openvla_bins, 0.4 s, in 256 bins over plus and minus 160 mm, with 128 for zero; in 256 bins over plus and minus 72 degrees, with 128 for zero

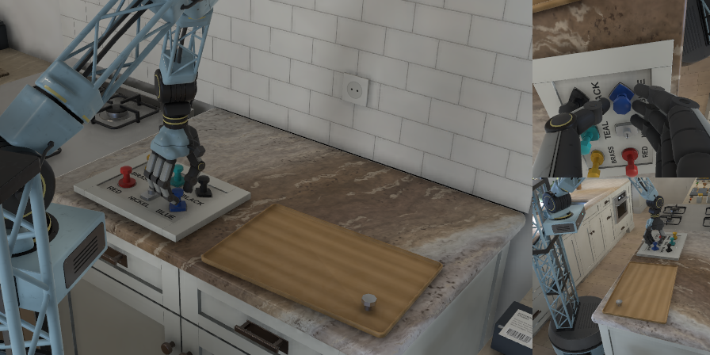R -222 28 1902, -3 88 47, -76 29 -59, 37, tips 0 -31 176, 30 29 178, 0 29 178, -30 28 178. Camera 1913, 2 -88 -47

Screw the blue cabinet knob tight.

128 128 128 130 65 94 62 128 128 128 128 128 128 128 128 128 128 128 128
